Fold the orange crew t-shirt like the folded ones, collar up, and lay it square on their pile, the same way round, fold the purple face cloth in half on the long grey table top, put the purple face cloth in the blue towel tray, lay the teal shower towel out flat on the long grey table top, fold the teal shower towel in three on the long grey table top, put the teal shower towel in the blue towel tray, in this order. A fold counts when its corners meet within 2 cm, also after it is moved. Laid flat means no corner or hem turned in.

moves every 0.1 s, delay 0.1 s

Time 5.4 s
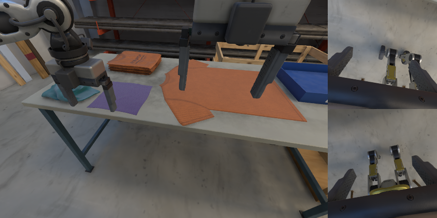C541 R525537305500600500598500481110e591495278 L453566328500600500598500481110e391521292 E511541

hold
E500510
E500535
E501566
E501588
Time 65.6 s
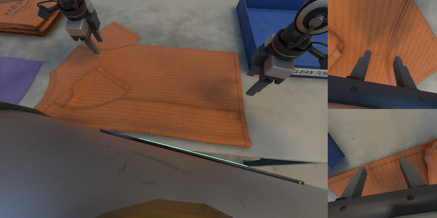C566 R570596315500600500472500404065e619519267 L442599359501599512508488599044e392530301 E514566

R501501520500497500500 L503500521498500500500
R501501529500496500491 L505501530497500500500
R502500533500495500500 L505501534497500500500
R502501534500495500491 L505501535497500501500
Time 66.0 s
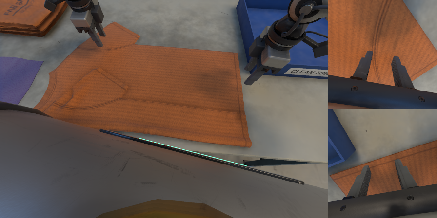C566 R571596327500600500478500403048e614520273 L444599371501600508508492599038e400531310 E514566

R502503532500495500500 L505501533497500501500
R502503531501495500500 L505500531498500500500
R502504529501495500500 L503501529498500500500
R502504528500495500500 L503501528497500500500
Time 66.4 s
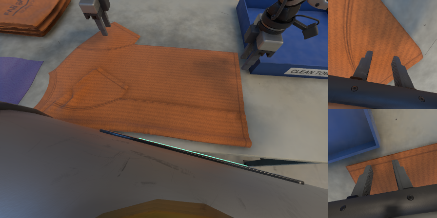C566 R571598340500600500485500401039e607523281 L446599385500600504508496600038e414533319 E514566

R502505527500495500500 L503502527497500501500
R502509525501496500500 L503505525498500501500
R502513522 L502509522
R501514517501499500500 L501512516
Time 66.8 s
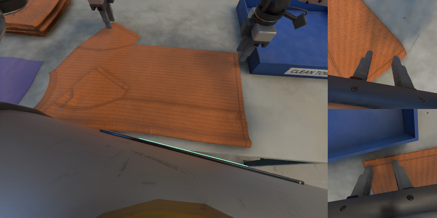C566 R572602351500600500491500400039e600528287 L447602396500600500509500600038e432536326 E514566

R500512511 L500512510
R500507505 L500507505
R501502502500500499500 L500502502500500500500
hold
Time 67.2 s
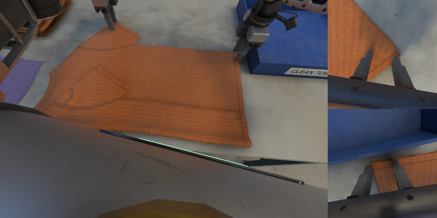C566 R573605355500600500491500400039e597530289 L447605398500600500509500600038e442539327 E514566

hold
hold
R500503499 L499503500
R500506500 L499506500
R500506500 L500506500
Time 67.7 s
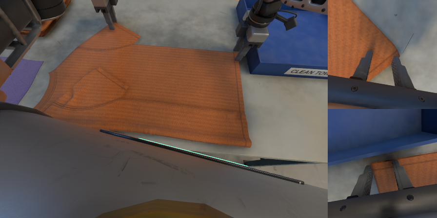C566 R573606354500600500492500400039e597531289 L447606398500600500509500600038e444540327 E514566

R499504500 L500504500
R499502500500500500497 L500504500
R500502500500500500496 L500505500
hold
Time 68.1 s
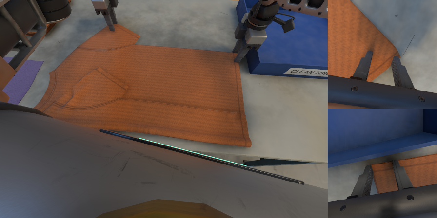C566 R573607355500600500492500400035e596531290 L447607399500600500509500600038e446540328 E514566

R500502501500500500503
L500504500
hold
hold
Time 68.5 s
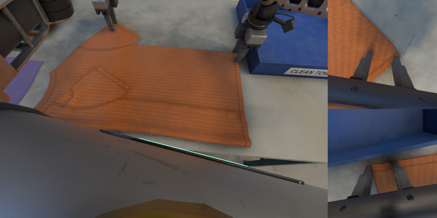C566 R573607355500600500492500400038e596531290 L447607399500600500509500600038e446541328 E514566

Le494502499
hold
R500502500500500500491 L500504500500500500491
hold
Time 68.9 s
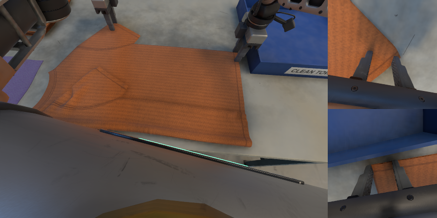C566 R573606355501600500492500400038e596531290 L447606399500600500509500600038e444540328 E514566

R500502500500500500491
L500504499499500500491
R500502501500500500491
L500505499499500500491
